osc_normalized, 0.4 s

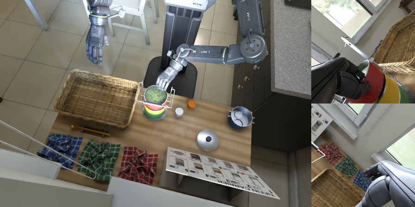R 500 -272 396, 0 0 -100, 100 0 0, 81, tips 13 -10 103, 18 89 104, 3 90 105, -11 90 102, -24 88 86. L 461 -34 159, 39 -13 -91, -76 51 -40, 0, tips 15 -36 103, 18 -48 104, 3 -42 105, -10 -44 102, -21 -47 90. Base. Camera 976 18 1069, -42 -5 -91, -22 97 4

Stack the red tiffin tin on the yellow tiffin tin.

[0.000, 0.000, 0.000, 0.000, 0.000, 0.000, -1.00, 0.000, 0.000, 0.000, 0.000, 0.000, 0.000, 0.000, 0.000, 0.000, 0.000, 0.000, 0.000, 0.000, 0.000, 0.000, 0.001, -0.001, -0.048, 0.000, 0.000, 0.000, 1.00, 0.000, 0.000, 0.000, 0.000, 0.000, 0.000, 0.000, 0.000, 0.000, 0.000, 0.000, 0.000, 0.000, 0.000, 0.000, 0.000, 0.000, 0.000]
